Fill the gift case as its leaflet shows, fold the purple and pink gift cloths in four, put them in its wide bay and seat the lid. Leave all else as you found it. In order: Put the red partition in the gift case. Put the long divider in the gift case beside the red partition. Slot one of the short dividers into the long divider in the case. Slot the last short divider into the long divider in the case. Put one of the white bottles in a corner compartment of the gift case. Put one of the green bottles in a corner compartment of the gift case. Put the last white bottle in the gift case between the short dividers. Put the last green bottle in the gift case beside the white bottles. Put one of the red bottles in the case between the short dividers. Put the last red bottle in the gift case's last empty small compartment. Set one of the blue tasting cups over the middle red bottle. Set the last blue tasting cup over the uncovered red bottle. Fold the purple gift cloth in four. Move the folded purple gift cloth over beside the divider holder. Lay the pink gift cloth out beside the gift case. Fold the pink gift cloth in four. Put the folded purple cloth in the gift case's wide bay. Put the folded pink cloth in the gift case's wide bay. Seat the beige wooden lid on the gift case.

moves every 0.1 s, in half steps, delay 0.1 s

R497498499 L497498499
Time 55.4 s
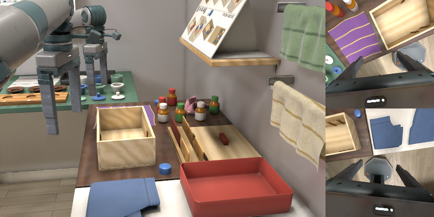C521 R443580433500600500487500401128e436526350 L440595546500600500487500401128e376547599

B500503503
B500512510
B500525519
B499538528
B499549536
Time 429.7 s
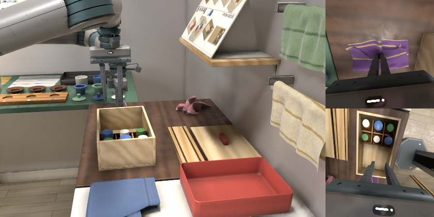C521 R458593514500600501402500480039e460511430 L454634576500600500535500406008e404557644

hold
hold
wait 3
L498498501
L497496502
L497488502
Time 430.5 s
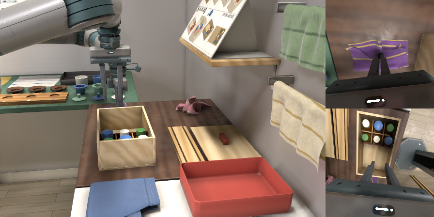C521 R458593514500600501402500480039e460511430 L454634577500600500535500406007e404557645

L496478500
L497466499
L499456498
L499452498
L499450498
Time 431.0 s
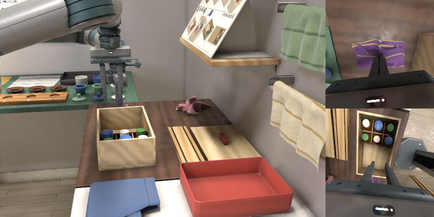C521 R458593515500600501402500480039e460511430 L454629577500600500535500406003e404554645

L498450497
L499450498503502501500
L499450498
L499450498
L499450498
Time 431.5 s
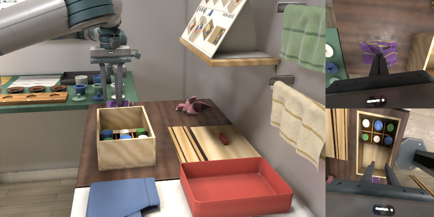C521 R458593514500600501402500480039e460511430 L454620577500600501534501406003e404550645

L496450498
L499450498
Re501502502 L499450498e503470498
L502452499
L507454500500502500500
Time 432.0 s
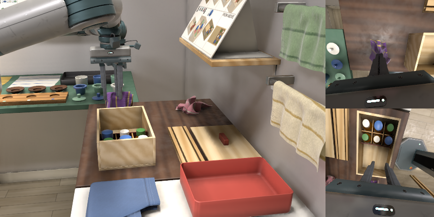C521 R458593514500600501402500480039e460511430 L454610577500600501534501406003e405545645

L517458504
L528462506500504500500
L536466508
L544468510500504500500
L547474511500504500500
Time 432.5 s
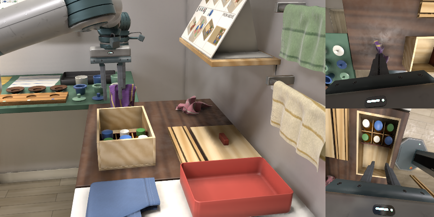C521 R458593514500600501402500480039e460510430 L459602578500600501532501405003e406540644

L551478513500506500500
L553484514
L553490514502506499500
L555496513
L555498513502506499500
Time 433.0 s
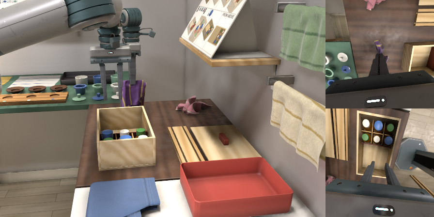C521 R458593514500600501402500480039e460510430 L469599581499600501529501404003e409538641

L556500514
L556500514501506497500e525500475
L556500514501506497500e523496476
L556500514
L556500514500506500500
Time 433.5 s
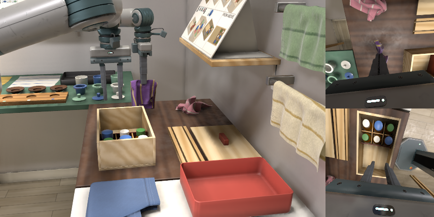C521 R458593514500600501402500480039e460510430 L481599584500600501525501403003e414538636

L556502514
L556500514500506500500
L556500514
L551498513501506497500
L545500512
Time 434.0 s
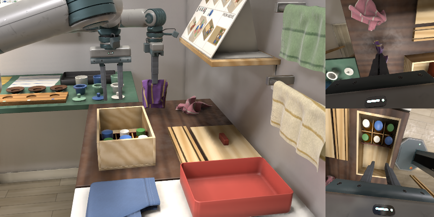C521 R458593514500600501402500480039e461510431 L492600587499600500522501402003e419538630

L536498508
L525498506502502499500
hold
hold
hold
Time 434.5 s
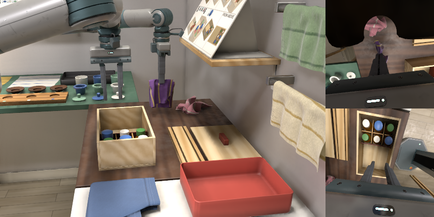C521 R458593514500600501402500480039e461510431 L499600588499600501520501402003e423538626

R497498499
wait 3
L497500502
L497504507
L495508515
L492512521499500498500
L491514527
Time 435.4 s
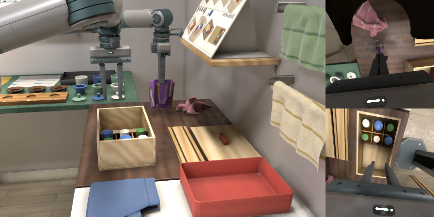C521 R458593514500600501402500480039e461510431 L499601589500600501520501402003e422539626

L490516530
L492516533
L491518531
L493518523
L494518513
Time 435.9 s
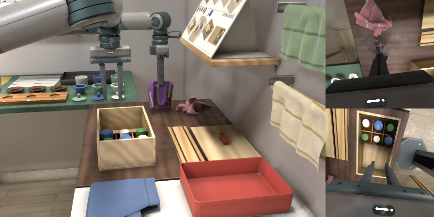C521 R458593515500600501402500480039e461510431 L497604595500600501520500402003e419541630

L497516499503500501500
L500514486506500501500
L503514475
L505514471507500500500
L504514469507500500500
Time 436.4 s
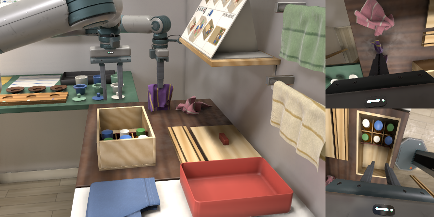C521 R458593515500600501402500480039e461510431 L497608595500600502520502402003e420543629

L504514469508500502500
L504514469
L504514469508500502500
L504512469508500502500
L504512469510500501500
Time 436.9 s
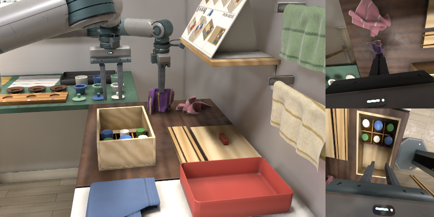C521 R458593514500600501402500480039e461510431 L499611589499600507520507402003e424544624

L503510467508500502500
L503510467510500501500e527500460
L506510468510500501500e527500457
L506510468510502501500e524500459
L504510469510500501500e524502459
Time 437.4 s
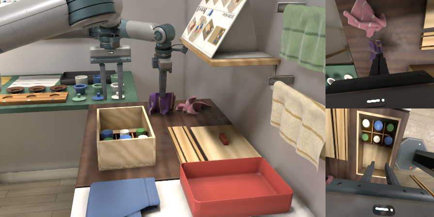C521 R458593514500600501402500480039e461509431 L500614583498599513520514403003e428544618

L504508469508500502500
L504508469511500503500
L504508469511500503500
L504510469511500503500
L504512469511500503500
